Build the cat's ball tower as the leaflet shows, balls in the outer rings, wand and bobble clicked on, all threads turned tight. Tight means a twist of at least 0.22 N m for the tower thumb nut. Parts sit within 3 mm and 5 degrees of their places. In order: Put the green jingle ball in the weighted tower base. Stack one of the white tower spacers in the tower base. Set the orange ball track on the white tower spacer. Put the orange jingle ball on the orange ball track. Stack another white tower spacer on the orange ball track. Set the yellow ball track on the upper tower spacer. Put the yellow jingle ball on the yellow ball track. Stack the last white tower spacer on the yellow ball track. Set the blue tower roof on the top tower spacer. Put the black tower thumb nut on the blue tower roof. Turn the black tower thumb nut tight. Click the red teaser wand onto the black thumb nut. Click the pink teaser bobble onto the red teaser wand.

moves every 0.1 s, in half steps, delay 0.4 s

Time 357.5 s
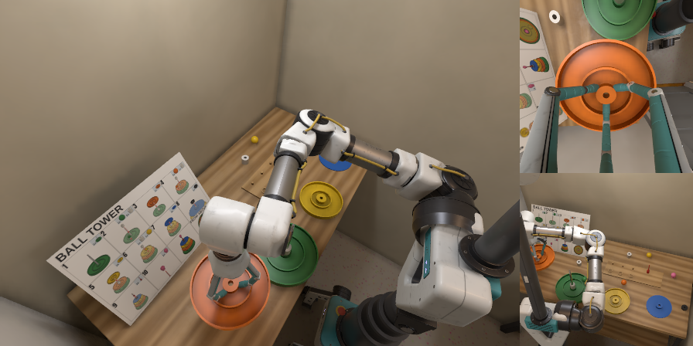C549 R497664305499600500538500408033t500478698i519511699m478512699e544609379

R598444589
R597444587499500498500e579480589
R594454582e580484584
R589470578e579492578
R574496567501500497500
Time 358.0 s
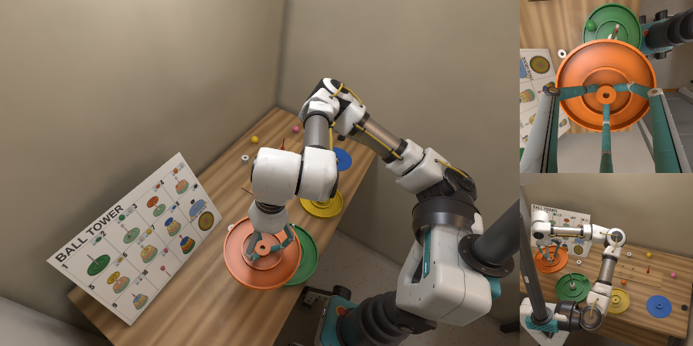C549 R514654321499600499538500408033t500478698i519511699m478512699e558599400

R556522550m536477483
R537540531
R521544515
R510536505i467483486m535478484
hold
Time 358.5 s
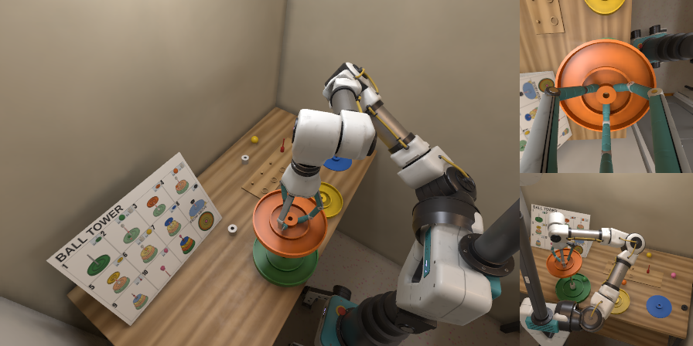C549 R534647339500600499538499408033t500478698i519511699m478512699e573596417

hold
hold
hold
hold
hold
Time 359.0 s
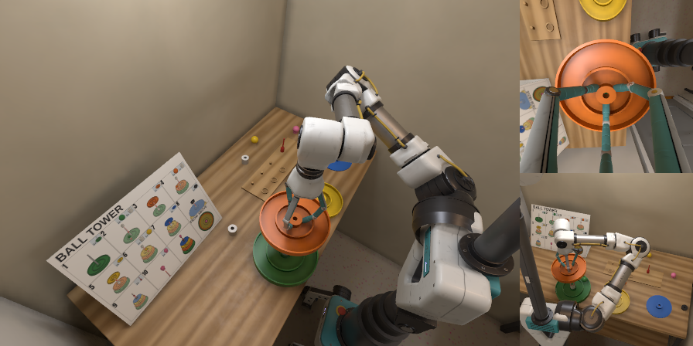C549 R537655342501600499538499408033t500478698i518511699m478512699e577601422

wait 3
R501498494
hold
hold
Rt499523493i468482486m536478483
hold
hold
R502500499498500501500
R503504501
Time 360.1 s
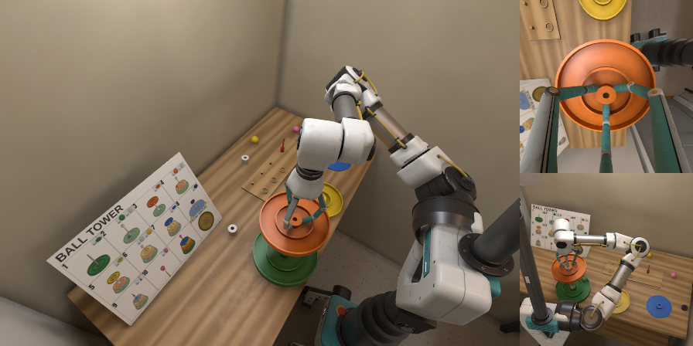C549 R537655342501600499538499408033t500478698i518511699m478512699e577601422

R503510501
R503516498498500501500
R502524496
R502532496
R501544497
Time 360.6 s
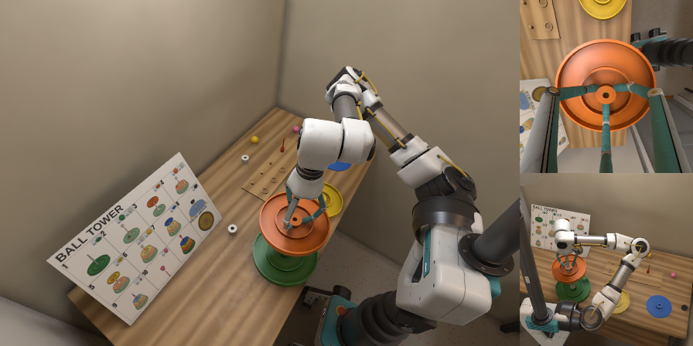C549 R537655342500600498538498408033t500477698i518511699m478512699e577602423

R501558497e502530511
R501572497e500540512
R501580497
R501584497
R501582497
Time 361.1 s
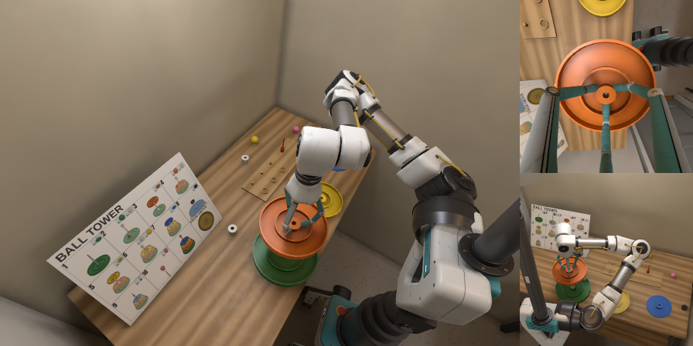C549 R537662342500600498538498408033t500477698i518511699m478512699e577605424

R503574498t499523493i469482486m537478483
R502568496
R501562497
R501554497t499523493m538477482
R502546499
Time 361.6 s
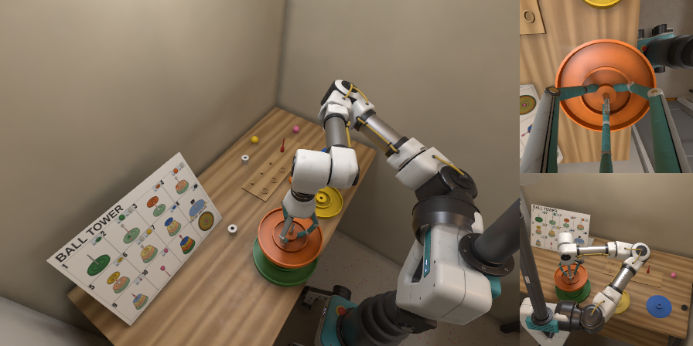C549 R537677342500600498538498408033t500477698i518511699m478512699e576614426

R501538497
R501530497
R501522497
Rt499523493i469484487m536477483
R502506499
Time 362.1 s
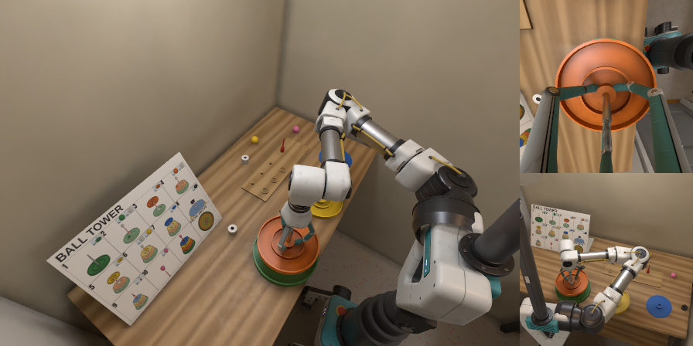C549 R537690342500600498538498408033t500477698i519510699m479512699e575622427

Rt499523493m537477482
Rt499523493
hold
hold
Rt499512497i484491495m519488493
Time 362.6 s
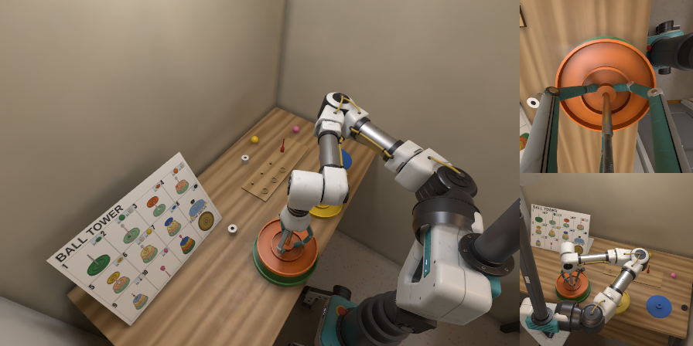C549 R537694342500600498538498408033t500477698i519510699m478512699e575625427

R501496497t500499500i500500501m500500501
Ri501500500m499500500
R501494497t500499500i501500500m499501500
R501494497t500499500i501501499m499501499
R501488497t500498500i502501500m498501500
R502472496t500494500i506503500m497502500
R502450496t500495500i505503500e506466501
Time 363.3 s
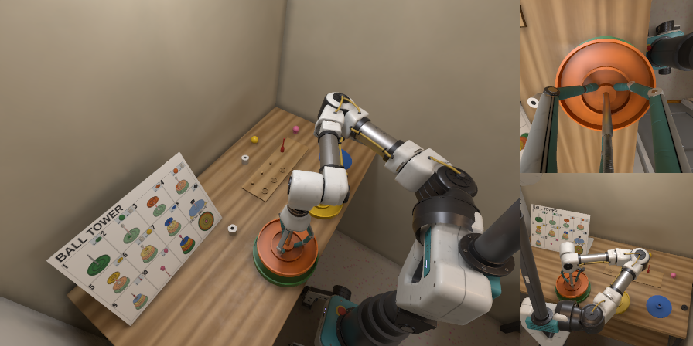C549 R537694342500600498538498408038t500475699i521512699m476513700e575625427

R502426496e507450500
R501402497t500499501
R501384497
R501370497i501501500
R502372496
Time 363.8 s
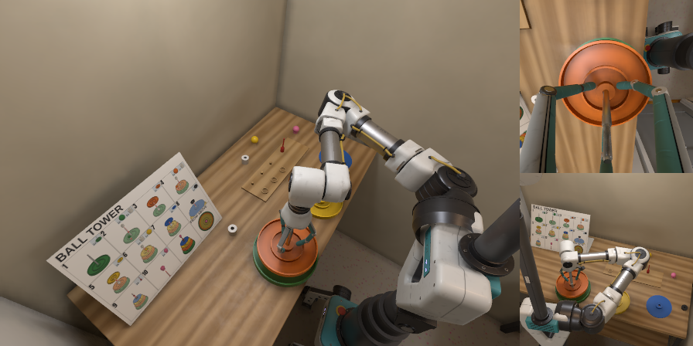C549 R537689342500600498538498408048t500469699i526515699m473515700e575623427

R502380496
R502400496
R501422497e510456493
R501450497
hold
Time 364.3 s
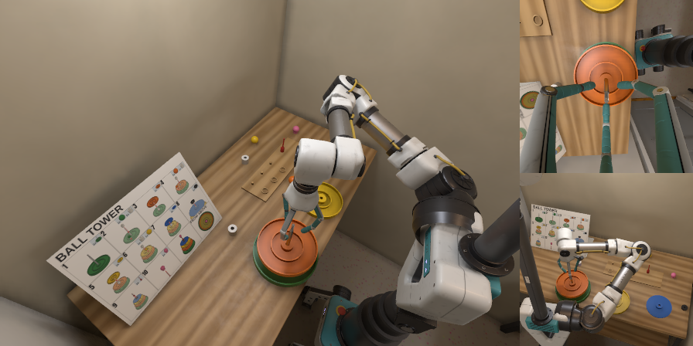C549 R537667342500600498538498408050t500468700i527516699m473515700e577610425

R502488496
hold
hold
R501498497
B500501499
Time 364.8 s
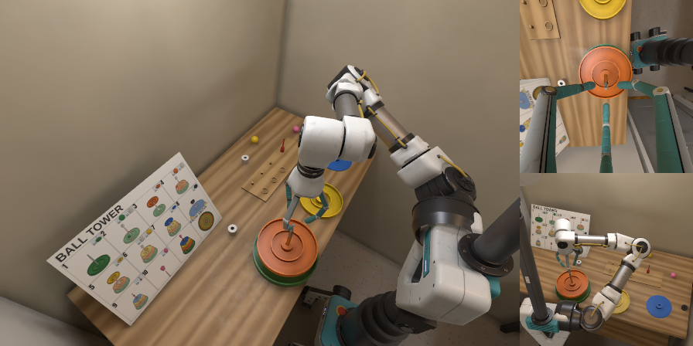C549 R537654342500600498538498408050t500468700i527516699m473515700e578601423

B500502491
B500505477
B500508460
B501510446
B501511436
B501512431
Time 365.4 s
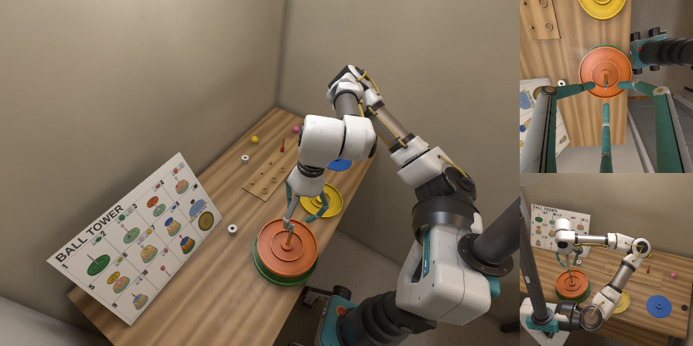C549 R537654343500600498537498407050t500468700i527516699m473515700e579601423

B500513431
B500512436
B501510445
B501507458
B500505473
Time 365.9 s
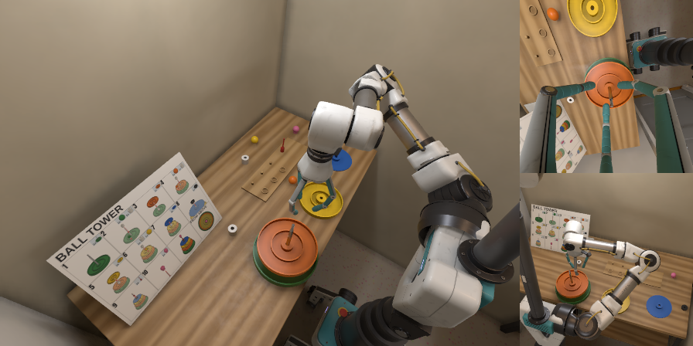C549 R545654355499600498518498402050t500468700i527516699m473515700e601601425

hold
hold
hold
hold
hold
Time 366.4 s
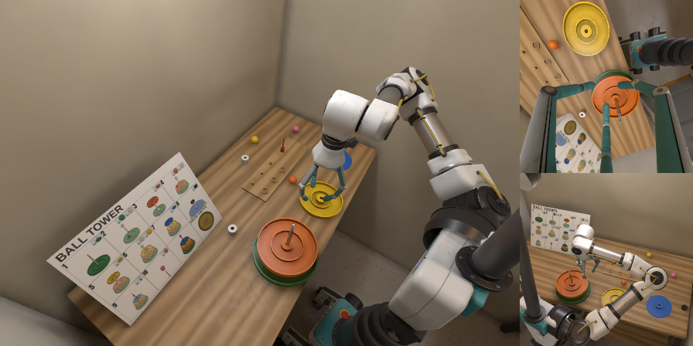C549 R554654364499600498501498400050t500468700i527516699m473515700e623601424

R498510513
R497524532
R496544558
R495558577
R494570593503500499500
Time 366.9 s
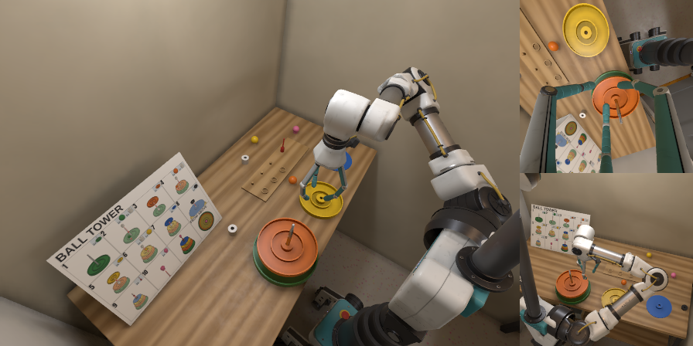C549 R555654364499600498500498400050t500468700i527516699m473515700e623601424

R493578605
R490584612
R491586615503500499500e549564517
R492586616e547558513
R493584615e542552510
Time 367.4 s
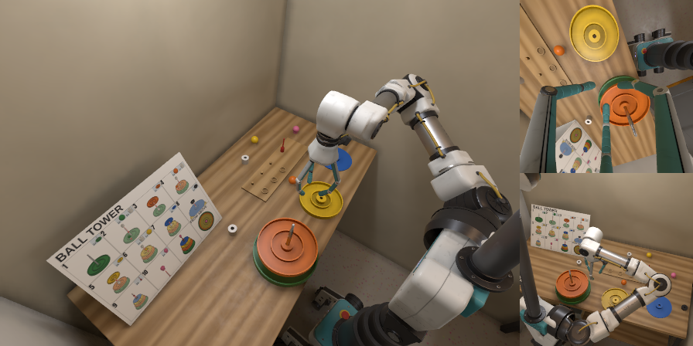C549 R554663376499600498500498400050t500468700i527516699m473515700e628609427

R492580609
R494574600503500499500
R493564588
R495554574504500501500
R496544558
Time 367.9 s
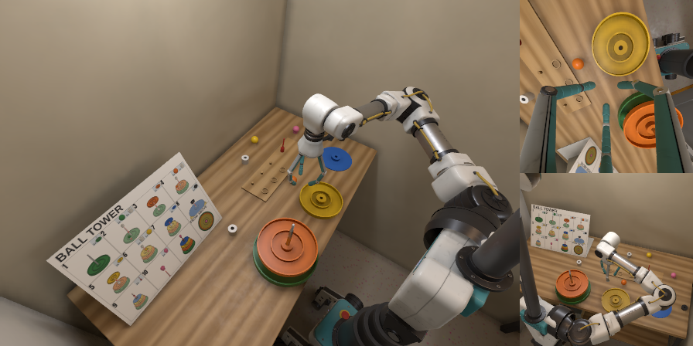C549 R552680399500600498500498400050t500468700i527516699m473515700e637621430

R498534545
R498520528
hold
hold
hold
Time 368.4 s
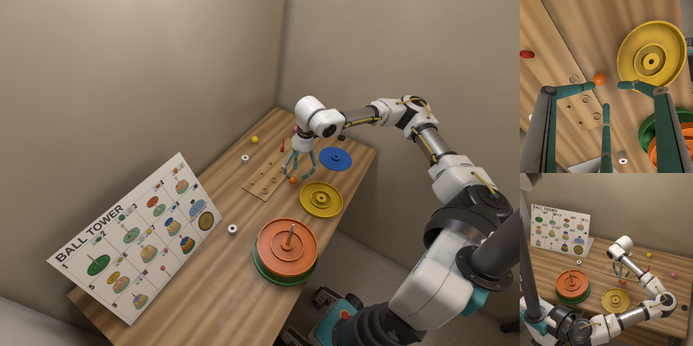C549 R551693417500600499500499400050t500468700i527516699m473515700e641629431

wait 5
R501496498
hold
hold
R502512497
R502526497
R502540497
R501542498
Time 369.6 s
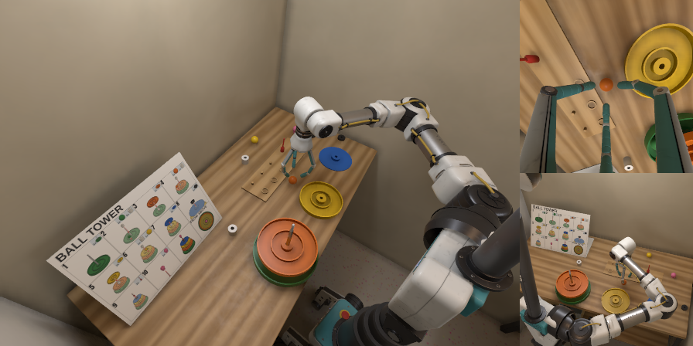C549 R551695421500600500500500400050t500468700i527516699m473515700e642630431

R501538498
R501534498
R501528498
R499522497e503506499
hold
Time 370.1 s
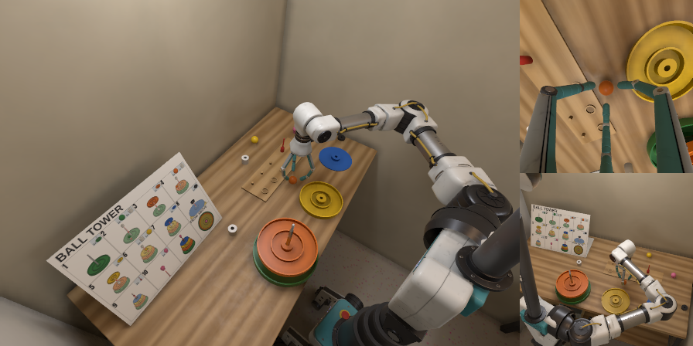C549 R551701421500600500500500400050t500468700i527516699m473515700e642633431

hold
hold
hold
hold
Rt500506500i496498501m505498500
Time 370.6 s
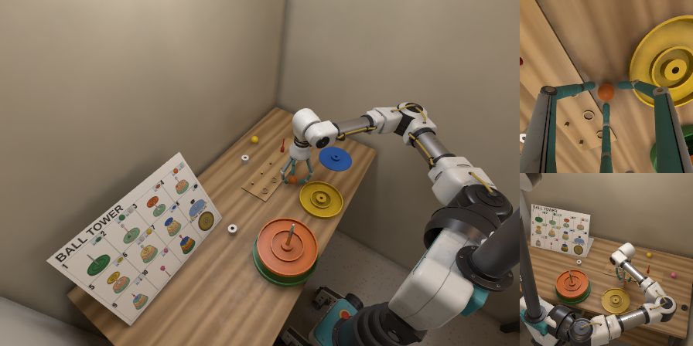C549 R551707421500600500500500400050t500468700i527516699m473515700e642635431

hold
Rt500506500i496498500m505497500
Rt500506500i495497500m504497500
Rt500506500i495497500m504497500
Rt500506500i495497500m504497500
Rt500500499i495497500m500500499
Rt500507497i492495497m508495497
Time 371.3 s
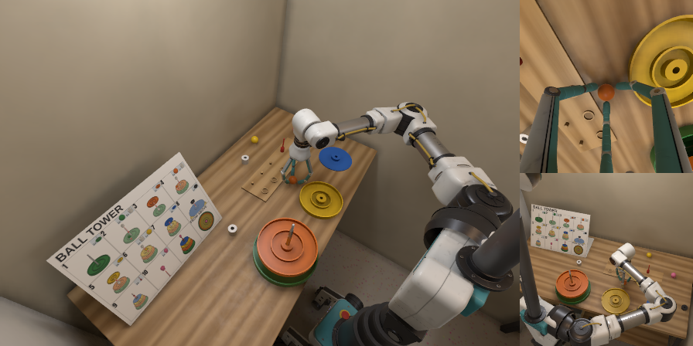C549 R551707421500600500500500400039t500475700i524514700m478513700e642635431

Rt500513495i485491494m516491494
Rm517491495
R499488497t500512497
R499472494m515490495
R496454481
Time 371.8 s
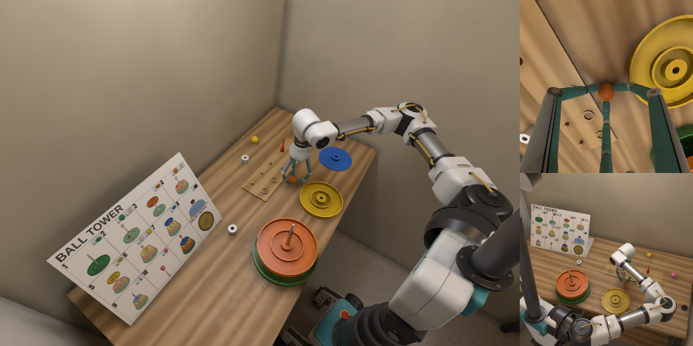C549 R551707421500600500500500400032t500478699i519511700m480512699e642635431

R491442460i485492495
R485440431
R479442408
R474446390
R473448381e440472492
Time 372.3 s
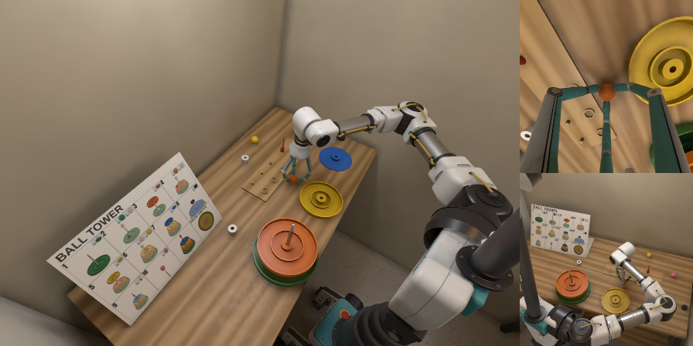C549 R551704420500600500500500400030t500480699i519511699m481511699e642634431

R472452376e432470489
R471454373e425470485
R471456373e425470482
R473456374
R474458382
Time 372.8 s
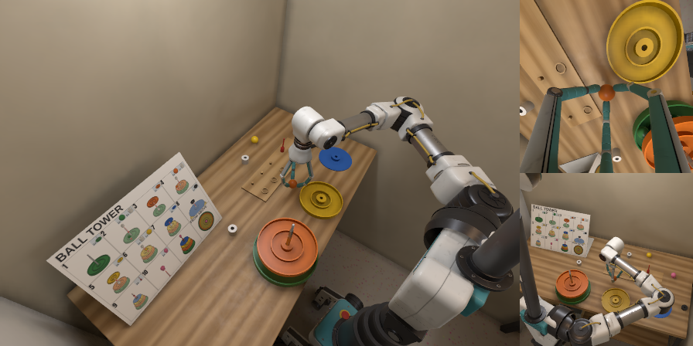C549 R547693403500600500500500400030t500480699i518511699m480511699e634629431

R476462391498500499500
R480470403
R482478414
R486488429
R489498446
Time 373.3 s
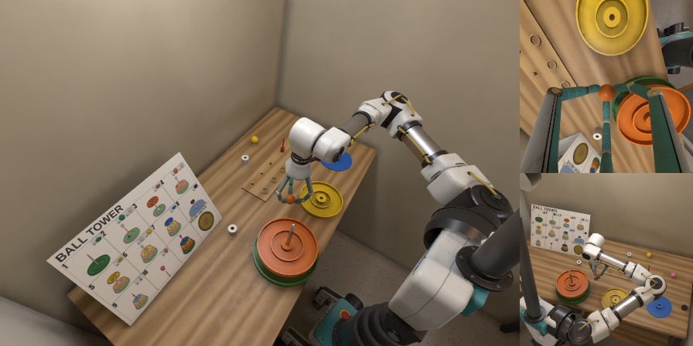C549 R541684379500600501500501400030t500480699i518511699m480511699e618622427

R492504463
hold
R498502489
hold
hold
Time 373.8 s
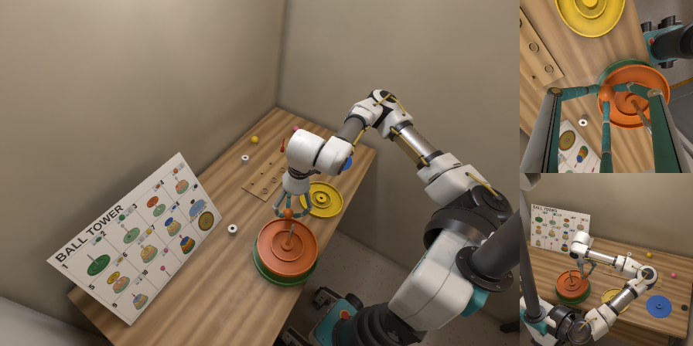C549 R538681364500600500500500400030t500480699i518511699m480511699e606619422

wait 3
R499504497
R500510500
R500520500
R501530498
R499536497
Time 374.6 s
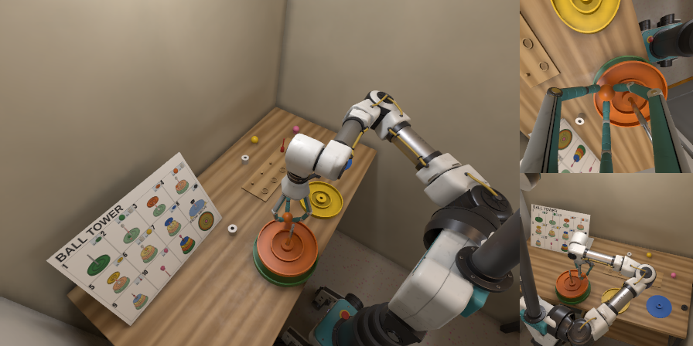C549 R537681361500600500500500400030t500480699i518511699m480511699e605619421

R501538496
R499532497
R499524497
R499516497t500511498i486491495m516490495
hold
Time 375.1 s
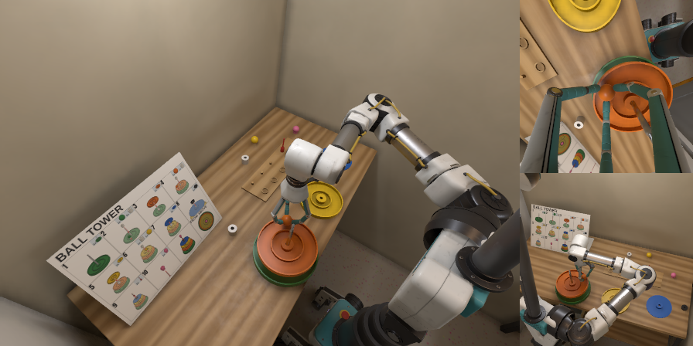C549 R537687361500600500500500400030t500480699i518511699m480511699e605622421

hold
hold
hold
Rt500506499i492496498m508495498
R499496497t500501500i500500501m500500501
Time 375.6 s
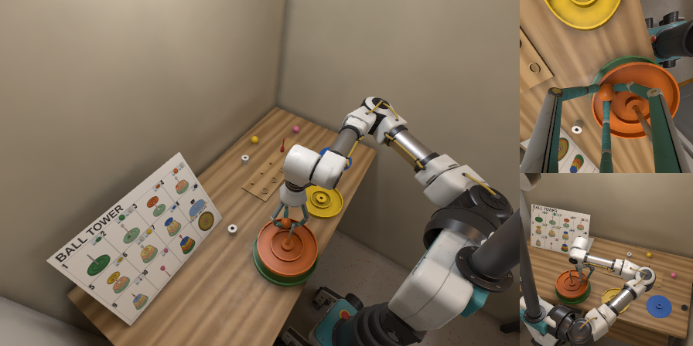C549 R537691361500600500500500400030t500480699i519511699m481511699e605625422

Rt500499500i501500500m499500500
R499494497t500498500i501501500m499501500
R501494498t500498499i502501499m499501499
R499488497t500497499m498501499
R499470497t500493500i505503500m495503500e503478499
R492452497t500494500i504502500m497502500
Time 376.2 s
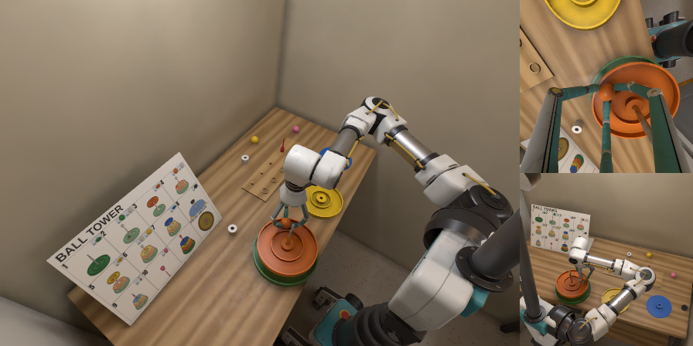C549 R537691361500600500500500400033t500478700i520512700m479512700e605625422

R468442497t500497500m498501500
R436444497
R401466499
R375492498
R362516499
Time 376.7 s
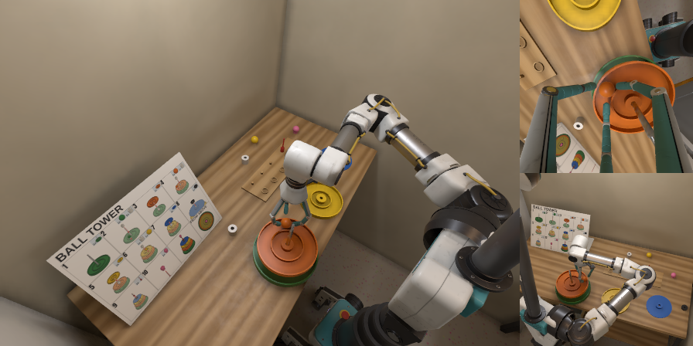C549 R536686361500600500500500400045t500471699i525514700m475515699e605622421

R359530500502500501500
R366536500
R378542501e426522439
R401550499e440524446
R422554500
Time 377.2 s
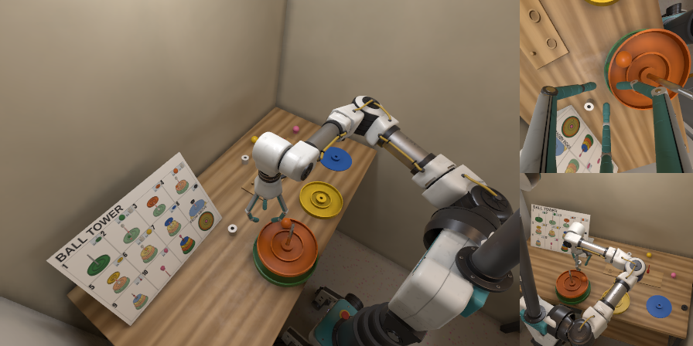C549 R516682361501600499500499400045t500471699i525514699m475515699e592620414

R450552499
R470546498
R487532498
hold
hold
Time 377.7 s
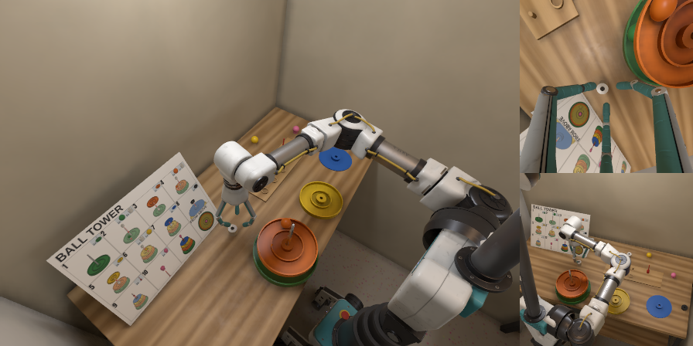C549 R494692362501600500500500400045t500471699i525514699m475515699e577624402

hold
hold
hold
R499498497
hold
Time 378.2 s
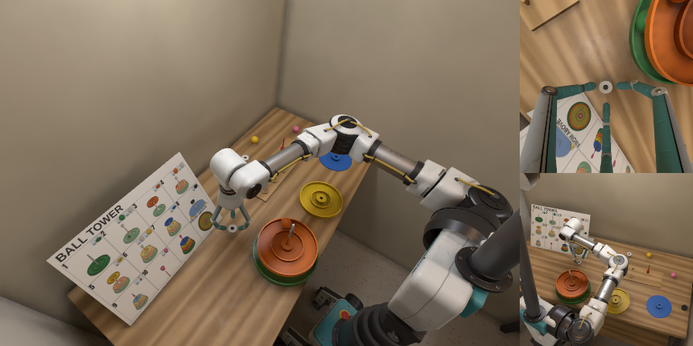C549 R491697362500600500500500400045t500471699i525514699m475515699e575627400

hold
R499516497
R498534499
R498546499
R500548500
R501540498
R501532498
R499520497
hold
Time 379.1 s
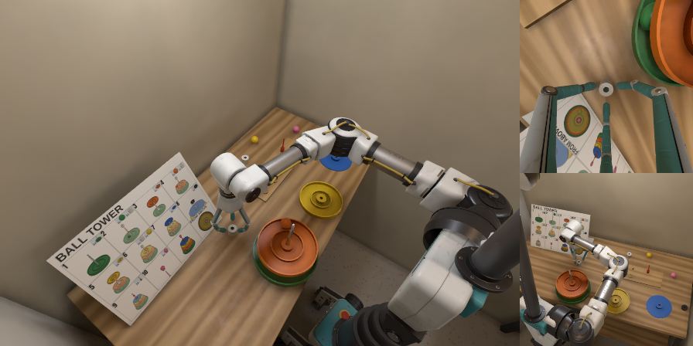C549 R491702362500600500500500400045t500471699i525514699m475515699e575630400

hold
hold
hold
hold
Rt500502500i498499500m502499500
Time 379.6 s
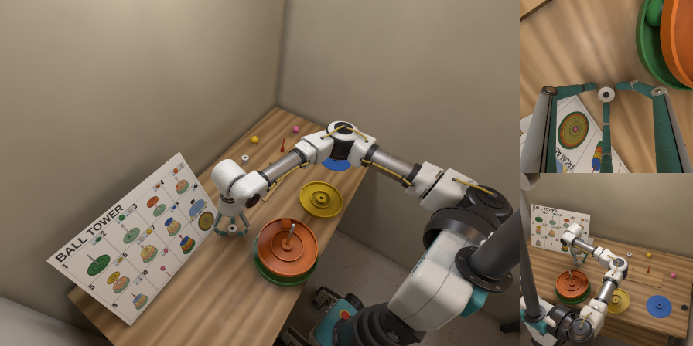C549 R491707362500600500500500400045t500471699i525514699m475515699e575634400

Rt500504500i496498500m504498500
Rt500504500i496498500
Rt500504500i496498500m504498500
Rt500504500i496498500m504498500
Rt500504500i496498500m504498500
Rt500504500i496498500m503498500
Rt500504500i496497500m503498500
Rt500502499i496497499m503498499
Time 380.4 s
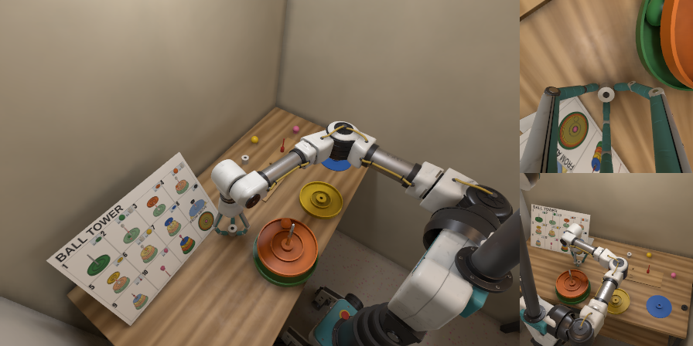C549 R491708362500600500500500400035t500476699i520512699m480512699e575634400

Rt500509497i488492496m513492496
Rt500516494i479487491m521487491
Rt500519494i476486490m524486490
R501494498
R502478497
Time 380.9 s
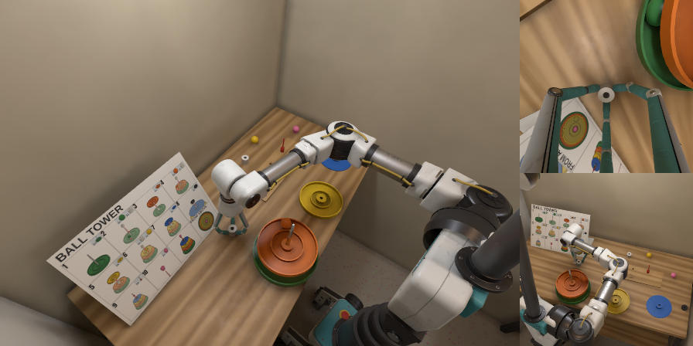C549 R491707362500600500500500400028t500479699i517510700m482510699e575634400

R506456495e502472504
R520430489i477486490
R537412482
R558400472
R573392465
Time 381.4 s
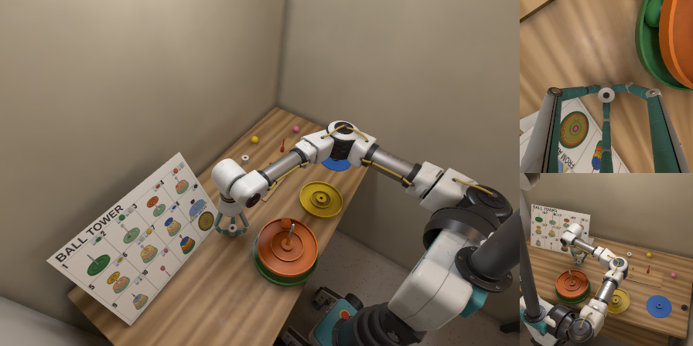C549 R491706362500600500500500400025t500481698i516510699m484510699e575633400

R583388460
R590388458498500499500e539440527
R592388459e538434522
R592388459
R591390456
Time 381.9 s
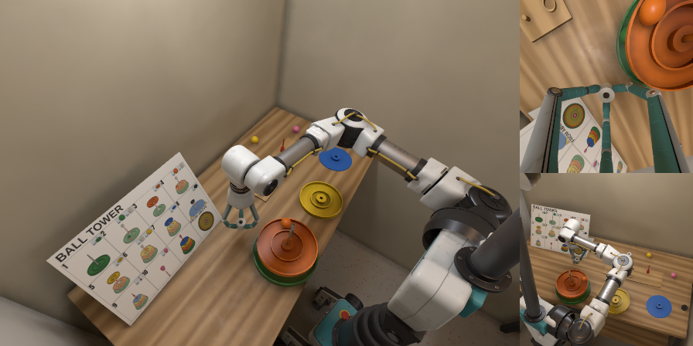C549 R500689358499600500500500400025t500481698i516510699m484510699e579624404

R590392458e542420510
R586398460e547408506
R579408463
R574428464
R566450468
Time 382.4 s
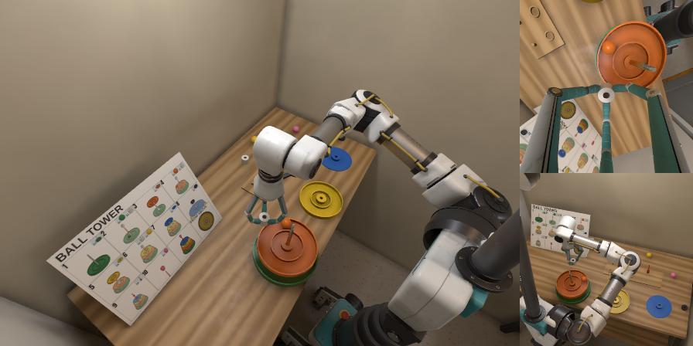C549 R518667350499600500500500400025t500481698i516510699m484510699e587611408

R550480477
R534504482498500499500
R517514490t500517494m524488490
R506512495
hold
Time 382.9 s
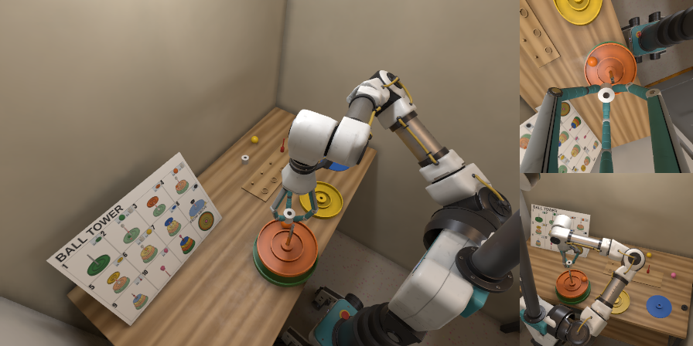C549 R534652344499600500500500400025t500481698i516510699m484510699e595597409

hold
hold
hold
hold
R498504496498500499500e502502504
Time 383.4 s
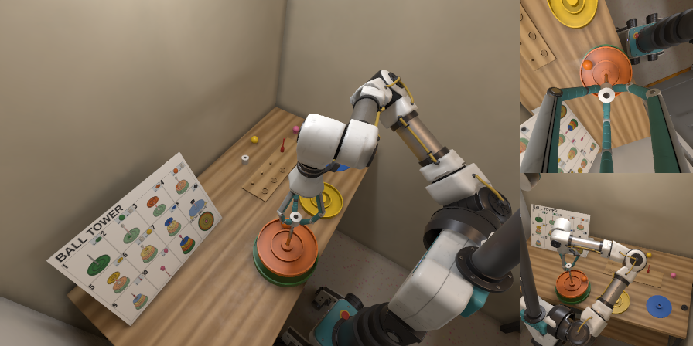C549 R537653342500600499500499400025t500481698i516510699m484510699e596597410

R498508496497500498500
R498514496
R499518497
R499524497
R499532497
R499548497
R499562497t500516495i476486489m523486490
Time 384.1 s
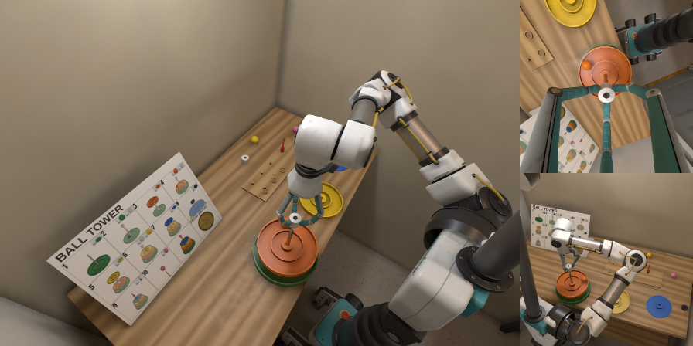C549 R537655342501600497500497400025t500481698i516510699m484510699e596598410

R502574497
R501580496
R502580497e500546514
R499576497e499542512
R499568497e500536510
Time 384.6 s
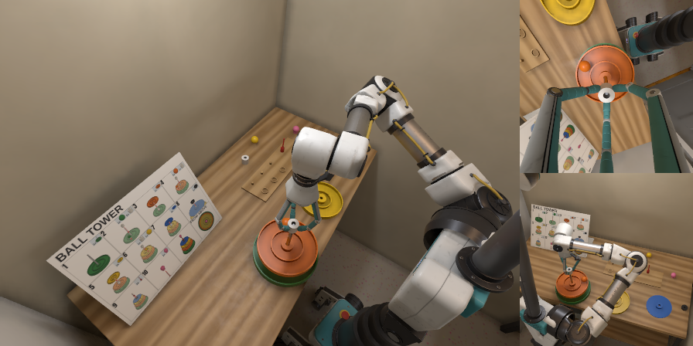C549 R537664342501600497500497400025t500481698i516510699m484510699e596602412

R499562497
R499552497
R499544497
R499534497
R499526497
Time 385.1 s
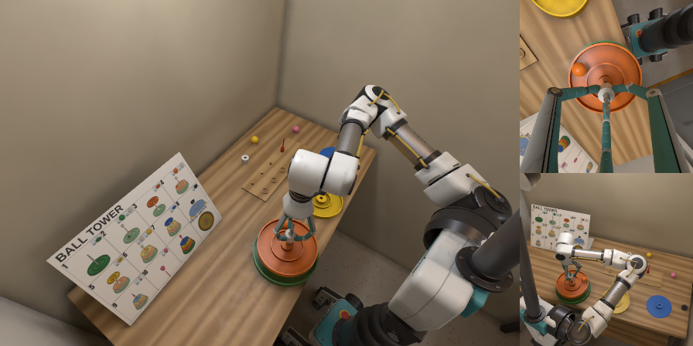C549 R537679342501600497500497400025t500481698i516510699m484510699e595611414

hold
R499508497
hold
hold
hold
